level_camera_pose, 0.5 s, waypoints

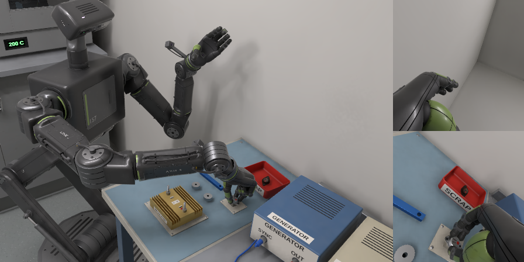R 151 726 821, 0 100 0, 81 0 59, 14, tips 15 32 124, 24 60 125, 7 62 125, -10 40 60, -21 40 54. L 53 364 1109, 3 -33 -94, -67 69 -26, 96, tips 15 12 123, 21 -106 124, 4 -106 125, -13 -107 122, -28 -104 102. Base. Camera 756, 3 52 85, 100 -5 0
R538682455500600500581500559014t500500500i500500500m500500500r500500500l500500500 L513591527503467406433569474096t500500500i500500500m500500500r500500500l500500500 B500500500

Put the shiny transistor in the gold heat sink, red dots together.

R530671454500600500581500559000t502513496i498493498m499493497r500501497l500501498 L513591527504469405433569474096
